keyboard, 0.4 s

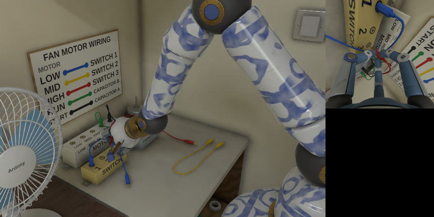R -161 493 768, -54 60 59, -39 -80 46, 11, tips 0 -18 146, 11 2 144, -11 2 144. Base. Camera 586, 0 45 89, 100 0 0

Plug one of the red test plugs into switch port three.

> f7 w1 i1 x11
